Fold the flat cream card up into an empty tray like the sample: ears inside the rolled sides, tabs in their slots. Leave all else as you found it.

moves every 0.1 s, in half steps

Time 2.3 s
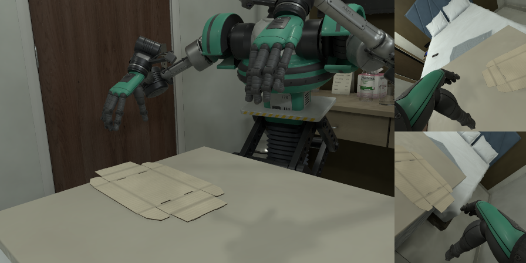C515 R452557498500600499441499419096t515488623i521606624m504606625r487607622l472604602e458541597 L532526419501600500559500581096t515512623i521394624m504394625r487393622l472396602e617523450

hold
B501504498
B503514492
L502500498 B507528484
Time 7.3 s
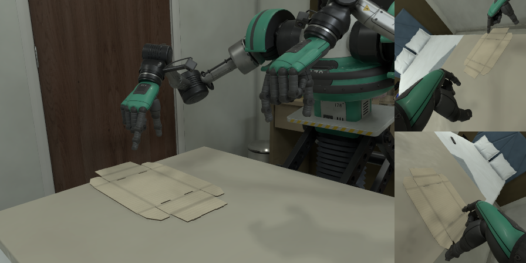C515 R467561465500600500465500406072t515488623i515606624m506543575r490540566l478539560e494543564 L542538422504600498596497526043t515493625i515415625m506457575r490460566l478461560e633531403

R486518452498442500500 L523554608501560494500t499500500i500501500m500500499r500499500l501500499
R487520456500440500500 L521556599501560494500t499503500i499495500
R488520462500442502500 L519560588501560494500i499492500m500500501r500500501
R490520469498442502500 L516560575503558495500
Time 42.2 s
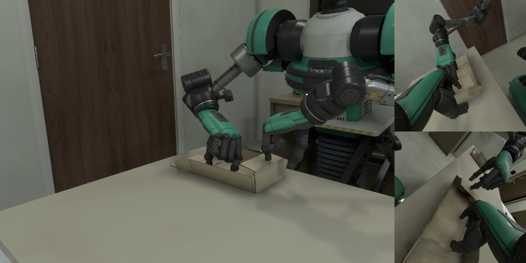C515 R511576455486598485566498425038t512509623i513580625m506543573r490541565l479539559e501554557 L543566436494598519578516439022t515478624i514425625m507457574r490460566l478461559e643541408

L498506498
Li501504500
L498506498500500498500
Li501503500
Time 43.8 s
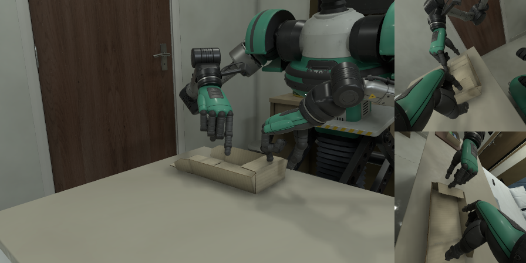C515 R511563460494600499515500401072t515488623i515606624m506543574r490541566l479539560e499551559 L542566435495598520577516439020t515478624i515429626m507457574r490460566l478461559e643541408

R511498486502598492500 Li499499500
R511504486498598491500
R509508486498594491500
R504514482506584491500
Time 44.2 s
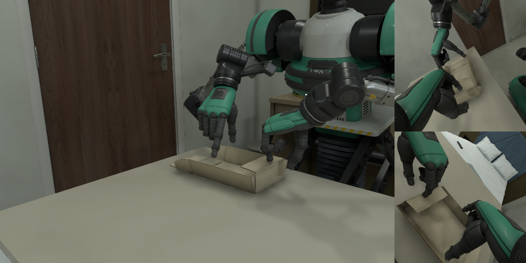C515 R513564457502600501450501414072t515488623i515606624m506543574r490541566l479539560e503556551 L543566435495598520577516439020t515478624i515429626m507457574r490460566l478461559e643541408

R502516482512566492500
R501512488509536496500
hold
Li500499499
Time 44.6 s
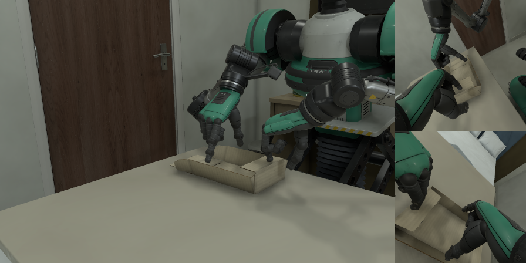C515 R514566456505600505431507428072t515488623i515606624m506543574r490541566l479539560e506558542 L542566435495598520577516439020t515478624i515429626m507457574r490460566l478461559e643541408

hold
hold
Rt500498500i500502499m500501502
Rt500492496i502510495m499504514r499499506l500500502
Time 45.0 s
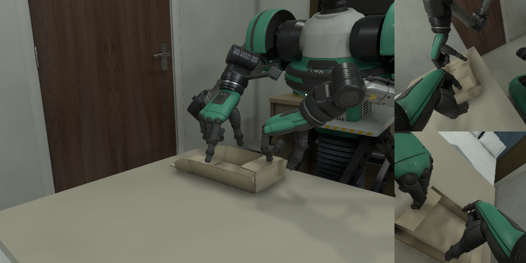C515 R514566456505600505432507427075t515486622i515607623m506544576r490540566l479539560e506558542 L543566435495598520578516439020t515478624i515428625m507457574r490460566l478461559e643541408

Rt498485492i504517490m498532537r497513534l500502522
Rt500481487i505522485m498564536r495551548l496528543 Li500500501
Rt502484488i504513489m499576516r495585529l490569533
Rt503491491i502507493m500551497r500568505l491581499 Li500501501
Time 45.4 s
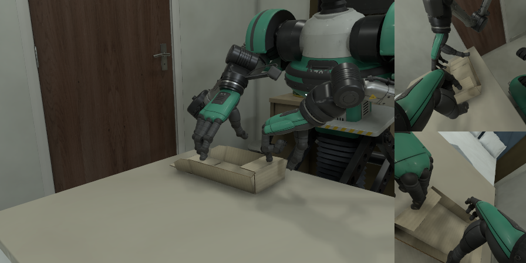C515 R514566456505600505432507427096t516465609i521628609m504615615r485607615l472588606e506558542 L543566435495598520578516439020t515477624i515428626m507457574r490460566l478461559e643541408

Rt501497496m500523493r503534492l492554480 Li500501500
Rt498499498m500509495r502515492l500520483
Rl501506493
R497508497505502497500t499500500m500503499r500505497 Li500501500
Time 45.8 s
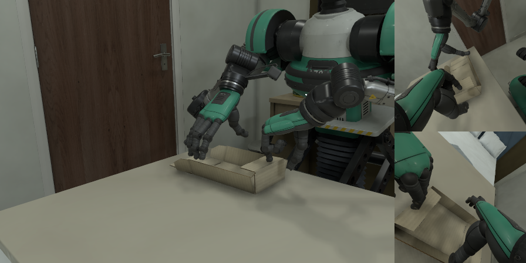C515 R513566456505600505432508427096t515464606i521630607m504630608r487630605l470624585e506558542 L542566435495598520578516439020t515477624i515428626m507457574r490460566l478461559e643541408

R494518492510502492500l500502497
R497524495
R505522505500500502500
R510520512490500510500
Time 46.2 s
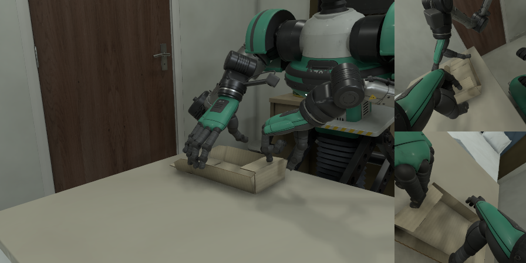C515 R514570456507599508431511428096t515464606i521630607m504631608r487631605l469625583e506558542 L542566435495598520578516439020t515477624i515428626m507457574r490460566l478461559e643542408

R510518512482500515500
R508514508485500513500
hold
hold
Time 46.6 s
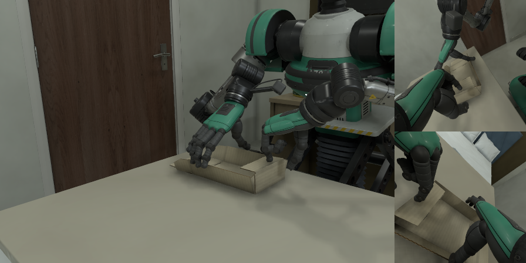C515 R515573457500600500431500428096t515464606i521630607m504631608r487631605l469625583e507560548 L542566435495598520578516439020t515477624i515429626m507457574r490460566l478461559e643542408

hold
Rt500503504i500496504m500496504r500496504l501497504
Rt500509508i500490508m500490508r500490508l502493509 Li500501499
Rt500512509i500487510m500487510r500488510l502491510
Rt500510507i500496503l501494506
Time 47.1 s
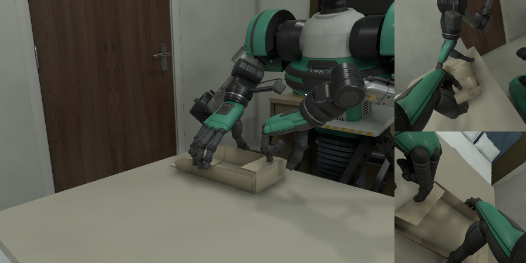C515 R515573457500600500431500428096t515470612i521622614m504621616r488622612l471618591e507560548 L542566435495598519578516439020t515477624i515429625m507457574r490460566l478461559e643542408

Rt500503502i500501498m500502497r500498501l501498502
Rt500500499i500499500m500501498r500500499l500499501
Rt500503501i500496502r500497502l500497503
Li500500501
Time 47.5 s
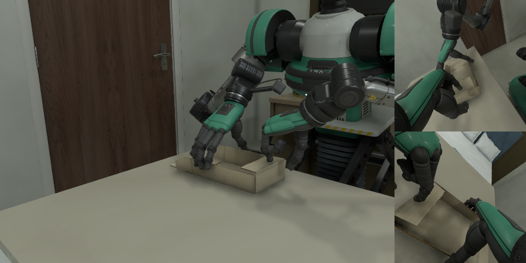C515 R515573457500600500431500428096t515474614i521620615m504620616r488619614l471615594e507560548 L542566435495598520578516439020t515477624i515429625m507457574r490460566l478461559e643542408

Rt500505503i500496503m500498502r500496503l500497503
Rt500506503i500496503m500497502
Rt500507503i500496503m500497502l500498501
Rt500507503i500495503m500496502r500498501l500498502
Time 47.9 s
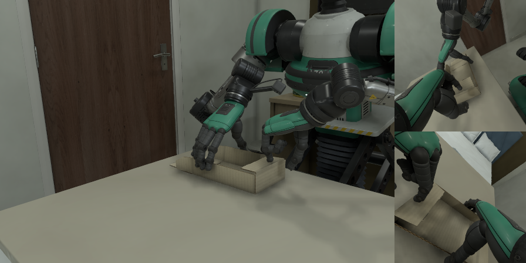C515 R515573457500600500431500428096t515479617i521616617m504617618r488615617l472611597e507560548 L543566435495598519578516439020t515477624i515429625m507457574r490460566l478461559e643542408

Rt500507503i500494503m500496502r500498501l500498502
Rt500507503i500493503m500496502r500498501l500498502
Rt501507503i500493503m500497502r500498501l500497502
Rt501508503i500493503m500497502r500498501
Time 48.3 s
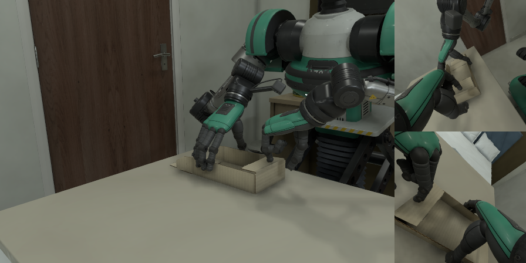C515 R515573457500600500431500428096t515486620i521612620m504612621r488613618l472608600e507560548 L543566435495598520578516439020t515477624i515429625m507457574r490460566l478461559e643542408

Rt501508502i500492503m500496502r500498501l500498501
Rt500509502m500495502r500498501l500498502
Rt500510502i499492503r500498501 Li500499500
Rt500503501i500495503l501498501 L497504503t500497500i500504500
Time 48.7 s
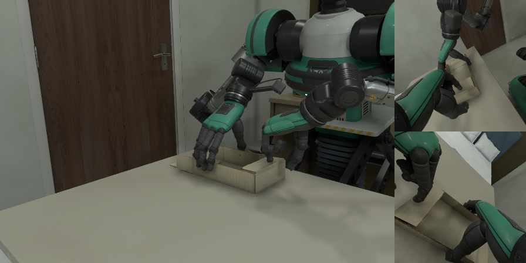C515 R515572457500600500431500428096t515488621i521611620m504611622r488611619l472605602e507560548 L543566435495598519578516439020t515477624i515429625m507457574r490460566l478461559e643542408

Rt500499500i500497502m500497501 L489506512503500497500t500496500i500505500
Rt500497499i500497501m500498501 L483510519503502495500i500505500
Rt500497499i500498501m500499501l499502499 L483518521502502490500t500497500i500505500
Rt500497499 L486522515501500488500t500497500i500505500
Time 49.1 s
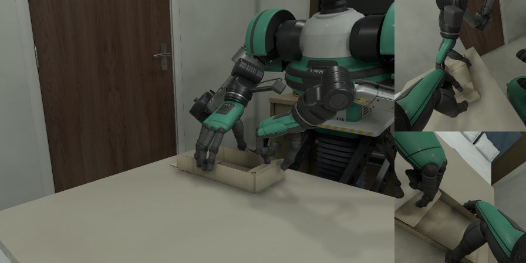C515 R514572457500600499431499428096t515484620i521612620m504611623r488610620l473602603e507560548 L540568438499598521578514439013t515473624i515435625m507457574r490460566l478461559e639543409

Ri500498501m500500499 L492528506498500483500t500497500i500499500
Rr499500500 L498530500498500483500t500496500i500498500
Rt500499499i500498501 L501526496498500489500t500496500
Rm500501500 L503518497t500496500
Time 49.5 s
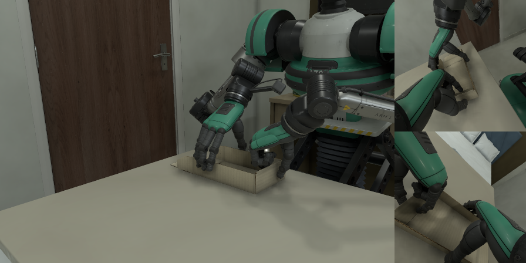C515 R514572457500600499431499428096t515482620i521612621m504611622r487610620l472604602e507560548 L539574439509598520579506439009t515469624i515435625m507457573r490460566l478461559e634544409

Rr501500500 L505512497t500496500
Rt500499499i500500499m500503499r501503498l500502499 Lt501496499i501506499
Rt500498500i500501499m500503499r500505497l501505496 Lt501488496i502514496m500500499r500500497l501500498
Rr500504498 L503508497t502480492i503521492m500500497
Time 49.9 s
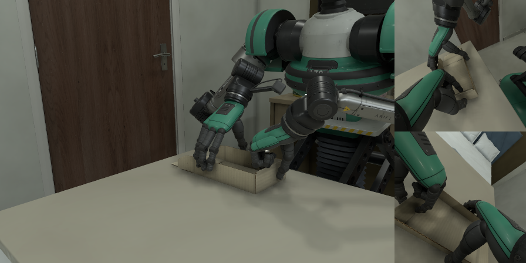C515 R515573457500600500431500428096t515480618i521613620m504614621r488613618l472606601e507560548 L540574439509598520579505438006t515467624i516438625m507456572r490460565l479461559e634545409

Rt500499500l500505496 Lt502479492i503519493r500500497l501500497
Rl499505496 Lt502478492m500500497r500500497
Rl499505496 L500500500500500500500m500500497l500500498
Rl498506496 Lm500500497r500500497l500500498
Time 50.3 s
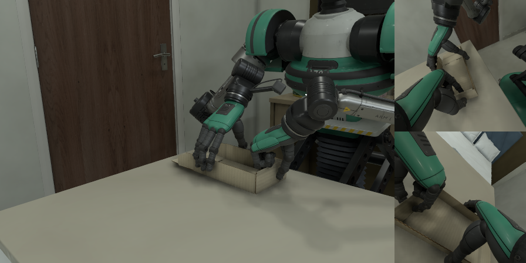C515 R515573457500600500431500428096t515479619i521614619m504614621r488615617l473609599e507560548 L540575438509598519579504438003t515465623i516441624m507454568r491460561l479461556e634544409

Rl499504497 Lt502480493m500500497l500499498
Lt502483493i503517493r500500497l500499498
L500498500
Ri500499500 Lt501488495i502514494m500501498r499499498l500499498
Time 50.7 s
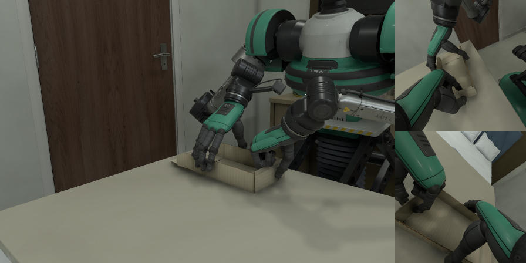C515 R515573457500600500431500428096t515479618i521614619m504614621r488615617l472611598e507560548 L540575439509598519578505438000t516462622i517441624m507454565r491460558l479460553e634545409

Rl499501499 Lt500492497i501511496
L504498501m500501498r500499499
L506500501t500491497r500499499l500499499
Rl499503498 L504504501t499497499i500506498
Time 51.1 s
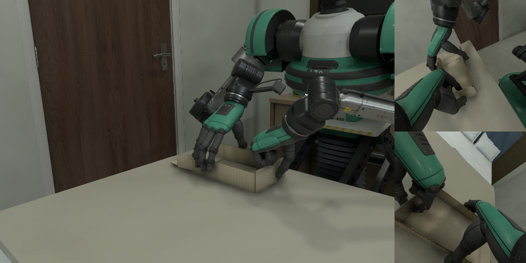C515 R515573457500600500431500428096t515479618i521614619m504614621r488615617l472609599e507560548 L540575439509598519579505438000t516462622i516440624m507455563r490459557l478459551e635544409

L500506500r500499499
Rl500502498 Lr500498499
Lt500492498i502509497
Lt500490497i502511496
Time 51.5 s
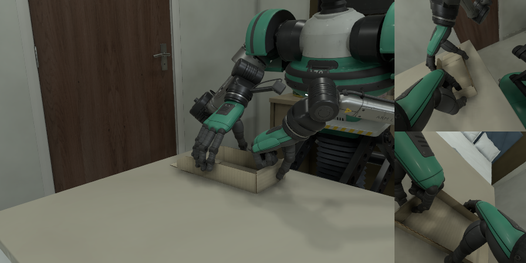C515 R515573457500600500431500428096t515479618i521614619m504614621r488615617l472612597e507560548 L540575439509598519579505438001t516463623i516440624m507455563r490457556l478458551e635545409

Lt500488496i502513495
L500506500t500486495i502516494
L500510500t501484495i503517494
L500516500502498500500i503515494
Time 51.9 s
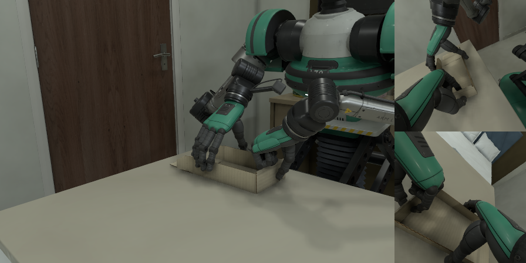C515 R515573457500600500431500428096t515479618i521614619m504614621r488615617l472612597e507560548 L540575439509598519578505438000t516462623i516443624m507455563r490457556l478458551e635545409

L500522500
Ri500500501 L500530500t500485495i502513495
L500536500500500498500t501485494
L502538498
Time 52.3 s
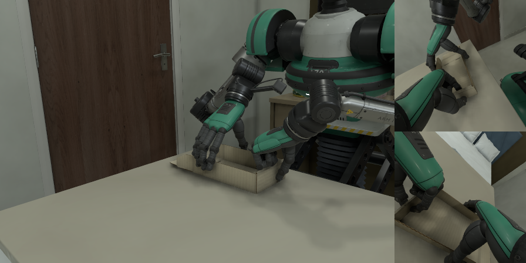C515 R515572457500600500431499428096t515479618i521616619m504614621r488615617l472612597e507560548 L540576439507598518579506438000t517463623i517446623m507454561r490456555l478458551e636545409

Ri500497502 L502538498
Ri500496502
Ri500495502
Ri499494502
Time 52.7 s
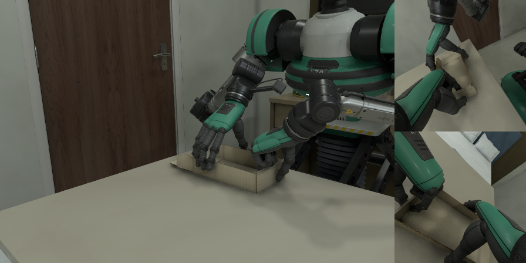C515 R515572457500600499431499428096t515479618i522616619m504614621r488615617l472612597e507560548 L540576439506598517578506438000t517464623i517448623m507454561r490456555l478458551e636545409

Ri499494502 Lt500486496i501507497
Lt500488497i501505498
Lt499489497i500503498
Ri499495502 Lt500490497i500502499
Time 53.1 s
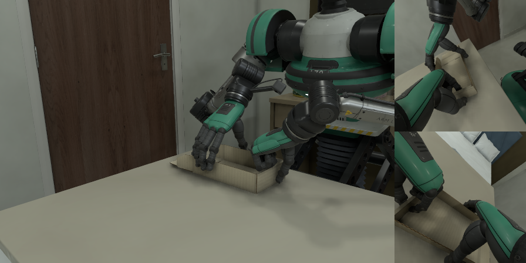C515 R515572457500600500431499428096t515479618i521614619m504614621r488615617l472612597e507560548 L540577439506598517578506438000t516465624i517448622m507454561r490456555l478458551e636545409

Lt500491497i500501499
Li500501500
Lt500492498i500501500
hold
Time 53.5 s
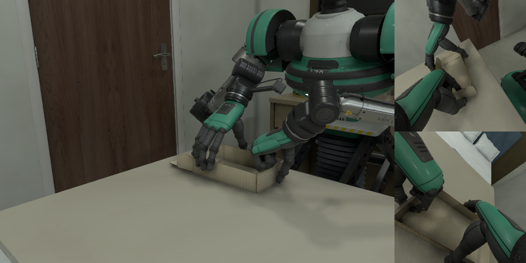C515 R515572457500600500431499428096t515480619i521614619m504614621r488615617l472612597e507560548 L540577439506598517578506438000t516465623i517447623m507454561r490456555l478458551e636545409

Li500500499
hold
hold
Li500500501
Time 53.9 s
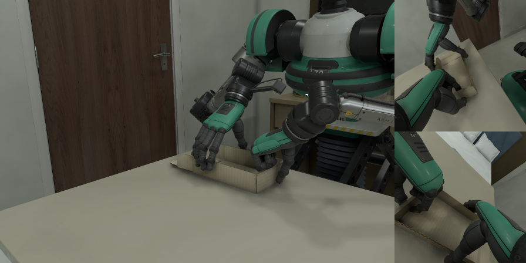C515 R515572457500600500431499428096t515480619i521614619m504614621r488615617l472612597e507560548 L540577439506598517578506438000t516465624i517447622m507454561r490456555l478458551e636545410

Lt500492498
Rt500498499i499499500m500503498r500502498l500502498 Lt500493498m500501502
R498500498t501494497i499503497m500506496r500506496l500505496 L505524497t499501500i499492502m500500502r499501502l500501501
R498496498i499504496m500505496 L505518497t499516501i498478503m500501506r500502506l501502505
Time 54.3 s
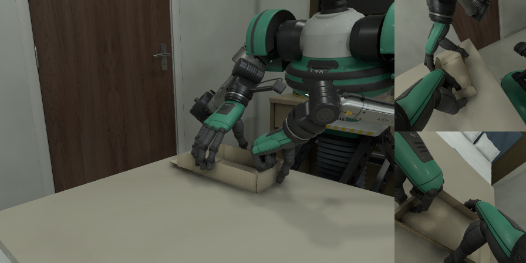C515 R515572457500600500431500428096t515476617i521616618m504619618r488619614l472616593e507560548 L540577439506598517578506438004t516467624i516441624m507454561r490457555l478459551e636545409

R498484498t499497497i499504496 L502514498t499526501i498470502m499501510r500502507l501503506
R498472500500498500500i500503498r500501499 L502508498t499523500i499477500m499502509r500502510l501502507
R495458503500492500500t500500499i501502500 L502502498m499501509r500502509
R484452509500478500500 L502494500m500500508r500501507
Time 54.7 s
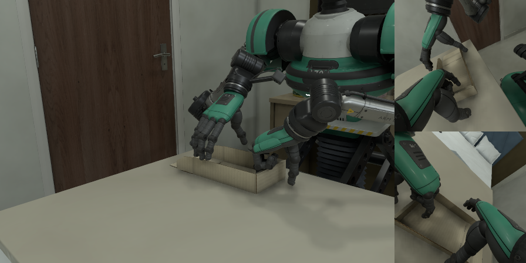C515 R514565457500600500434499425096t515474615i521620615m504620617r487621613l472617593e506559547 L540575438507598519579506439041t515491624i515414625m506457569r490460565l479461559e636545409

R460454516504446499500 L500480502m500500507r500500505
R436466521507414497500 L500464502m500499508r500500502
R413478524505396497500 L500448502m500500504r500500499
R398488524505392497500 L500444502498502500500m500500499
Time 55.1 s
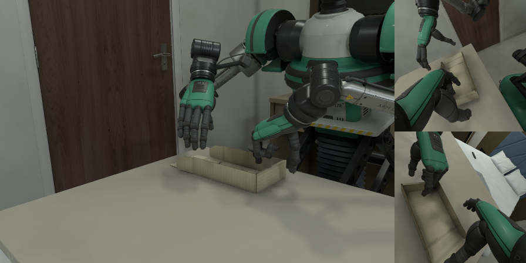C515 R500559462499600504489504401096t515474615i521620615m504620617r488621613l472617593e499551557 L540567439508598519579506439043t515493624i515414625m506456577r490460568l479461559e635543408

R391498519507392497500 L486456509484506509500r500500498
R393504511506394499500 L467476521467510517500
R410512507506398501500 L437494541460512524500
R432514503504406501500 L419502558463512527500
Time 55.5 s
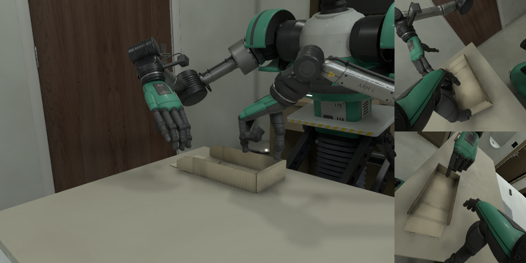C515 R480561464495600507559508420096t515474615i521620615m504620617r488621613l472617593e493542552 L531563444496600497574501433043t515493624i515414625m506456574r490460566l479461559e627542407

R461512501502440500500 L441504544478508518500
R485504501 L478502518490504508500
L500500502
R502500500500500502500
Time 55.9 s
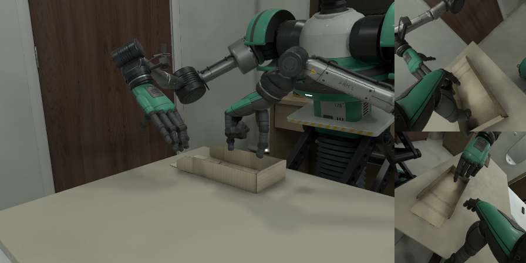C515 R477561464494600506573508432096t515474615i521619615m504620617r488621613l472617593e492539546 L525563447490599490572500430043t515493624i515414625m506456574r490460566l479461559e620543409

hold
hold
hold
hold
L502500500
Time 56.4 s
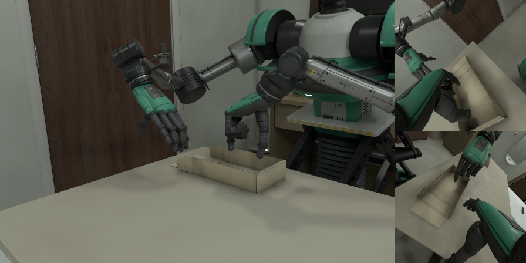C515 R476562465494600506573509432096t515474615i521619615m504620617r488621613l472617593e492539546 L525563447490599490572500430043t515493624i515414625m506456574r490460566l479461559e620543409

L503498503
L503498503
hold
L502500500
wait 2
Rt500500501i499499501m500495501r500499500
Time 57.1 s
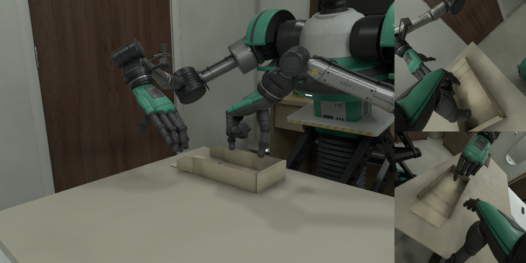C515 R476562465494600506573509432096t515474615i521619615m504620617r488621613l472617593e492539546 L526563448490599490572500430043t515493624i515414625m506456574r490460566l479461559e621543409

Rt502504503i497495504m500471502r500480505l500494505
Rt502508506i495490507m501437484r500441496l502465514
Rt500512507i495488507m502436465r502428470l506432499
Rt501510505m502460459r503448454l506433467
